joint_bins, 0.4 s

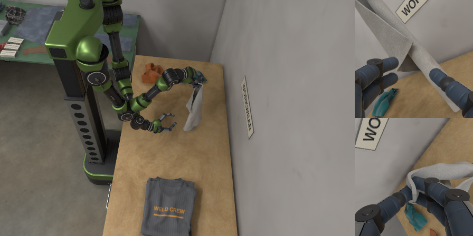R joints -16 13 127 20 -62 150, 616 -34 1282, 63 20 -75, -52 -61 -60, 0, tips 0 -6 146, 12 4 147, -12 5 147. L joints -66 14 62 -71 -61 144, 487 -135 1026, 89 46 8, 38 -61 -70, 40, tips 0 29 146, 12 -28 147, -12 -28 147. Torso joints 788. Base. Camera 376 -1089 2432, 8 57 -82, 99 1 10

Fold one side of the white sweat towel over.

128 128 128 128 128 128 0 128 128 128 128 128 128 128 128 128 132 134 115 112 128 149 88 128 129 128 128 126 128 128 127 128 128 128 128 128
